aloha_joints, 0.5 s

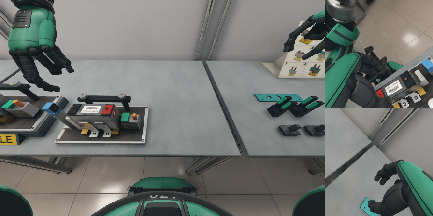R joints 144 84 -114 96 95 -75 2, 496 -439 274, -1 -1 -100, 98 18 -1, 42, tips 15 18 124, 24 76 126, 6 75 125, -10 40 66, -22 39 59. L joints 150 47 -136 96 144 -115 -145, 379 272 259, 1 -4 -100, 100 -3 1, 63, tips 15 -8 124, 24 -86 125, 7 -86 125, -10 -40 66, -21 -39 59. Torso joints 241. Base. Head 0 45. Camera 136 0 436, 61 0 -79, 0 -100 0
[2.619, 0.821, -2.367, 1.676, 2.518, -2.009, -2.532, 0.65, 0.015, -0.008, 0.124, 0.024, -0.086, 0.125, 0.007, -0.086, 0.125, -0.010, -0.040, 0.066, -0.021, -0.039, 0.059, 2.511, 1.462, -1.984, 1.678, 1.666, -1.317, 0.040, 0.44, 0.015, 0.018, 0.124, 0.024, 0.076, 0.126, 0.006, 0.075, 0.125, -0.010, 0.040, 0.066, -0.022, 0.039, 0.059, 0.241, 0.000, 0.000, 0.000, 0.001, 0.780]

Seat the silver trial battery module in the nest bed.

done
